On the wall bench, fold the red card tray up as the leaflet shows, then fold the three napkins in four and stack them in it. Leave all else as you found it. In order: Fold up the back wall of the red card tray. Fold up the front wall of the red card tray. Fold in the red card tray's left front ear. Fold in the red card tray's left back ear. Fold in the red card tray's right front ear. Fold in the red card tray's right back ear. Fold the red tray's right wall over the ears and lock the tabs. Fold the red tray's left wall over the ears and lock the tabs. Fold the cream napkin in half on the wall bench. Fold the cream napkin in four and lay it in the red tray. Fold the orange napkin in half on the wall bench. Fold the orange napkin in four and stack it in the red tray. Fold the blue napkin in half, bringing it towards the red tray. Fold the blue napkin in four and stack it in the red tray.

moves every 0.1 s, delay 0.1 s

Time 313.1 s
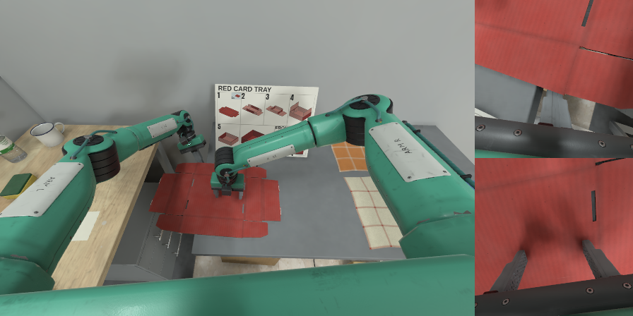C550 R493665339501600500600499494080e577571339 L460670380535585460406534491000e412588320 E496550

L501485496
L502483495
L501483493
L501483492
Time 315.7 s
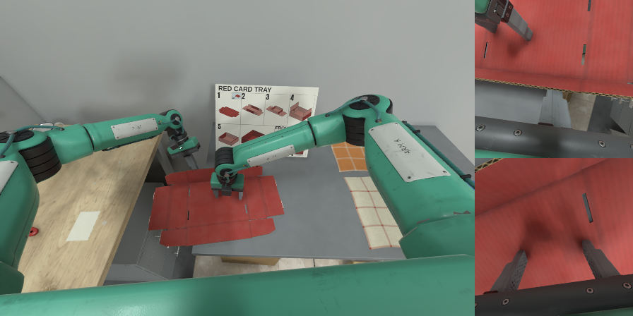C550 R493665339500600500600500494080e577572339 L459655362535585461407534490000e387577313 E496550

L504500497499488502500
L504499496499488502500
L503497494
L502496492500498500500
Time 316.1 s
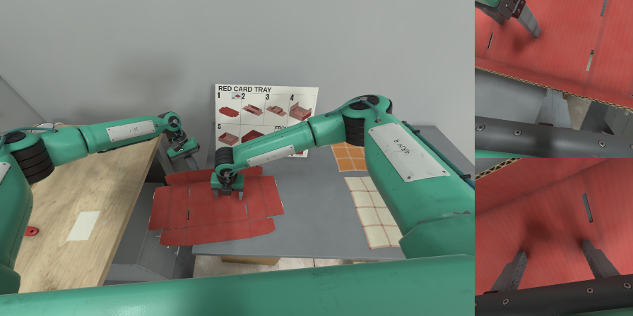C550 R493665339500600500600500494080e577572340 L460655361539586467408531475000e384576311 E496550

L502496491
L502497491
L502498491
L501499490
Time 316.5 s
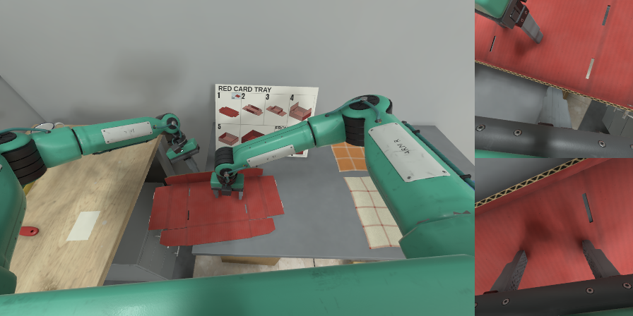C550 R493665339500600500600500494080e577572340 L461653358539586467409532474000e382575309 E496550

L501500490e498497499
L501501490
L502501491
L502503490
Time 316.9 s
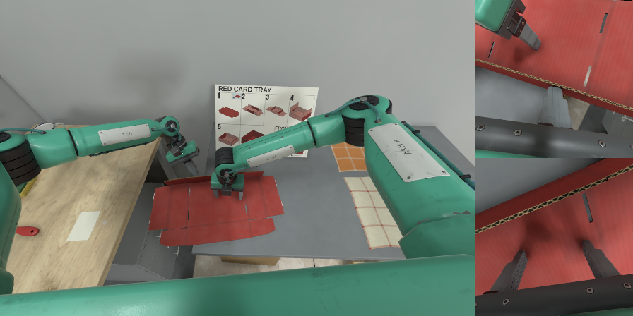C550 R493665339500600500600500494080e577572340 L461653355539586467409532474000e380574309 E496550

L501503491
L501504491
hold
hold
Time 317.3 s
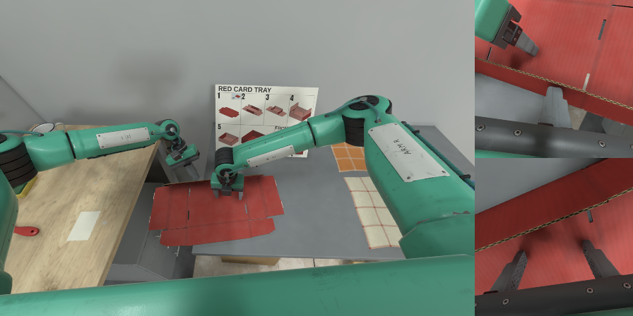C550 R493665339500600500600500494080e577572340 L462655351539586467409532474000e379575307 E496550

hold
L500498503
L499497508
L498497512
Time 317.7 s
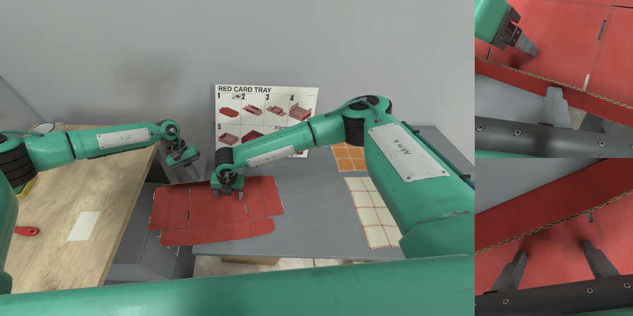C550 R493665339500600500600500494080e577572340 L461654353539586467409532474000e380575308 E496550

L498498514
L498501515
L499503513
L500502508
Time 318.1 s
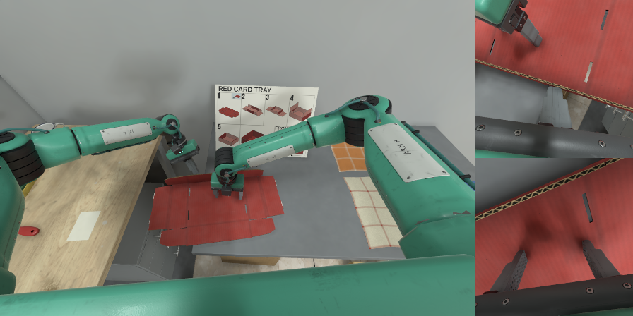C550 R493665340500600500600500494080e577572340 L460654358539586467409532474000e382575310 E496550

hold
hold
L500500500
hold
L500500504
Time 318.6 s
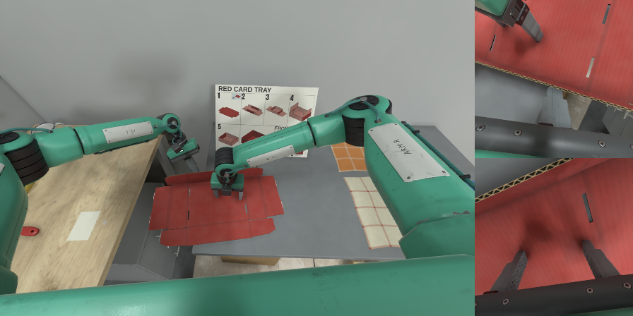C550 R493665339500600500600500494080e577572340 L460654360539586467409532474000e383576310 E496550

L500500509
L499500512
L499500511
L499500507
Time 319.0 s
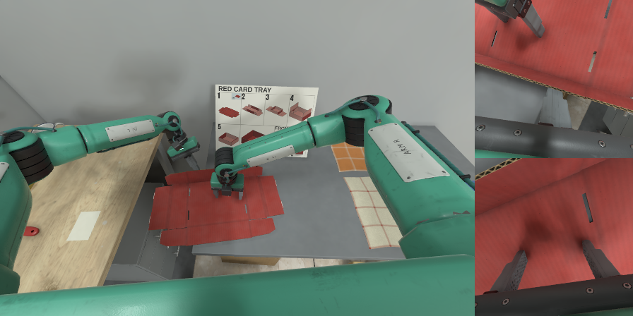C550 R493665339500600500600500494080e577572340 L460654363539586467409532474000e385576312 E496550

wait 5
L501500500
hold
hold
hold
